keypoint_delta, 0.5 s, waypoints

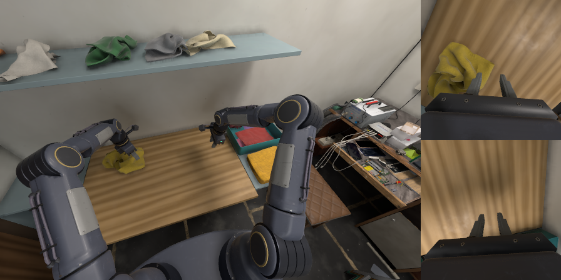R 14 633 564, -21 96 17, -26 -23 94, 29. L -411 669 506, 9 99 8, 73 -1 -68, 40. Base. Camera 1571, 0 73 68, 100 0 0

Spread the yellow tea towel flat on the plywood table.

R501500500499500500498500500 L485510500497501501493500497 B500500500
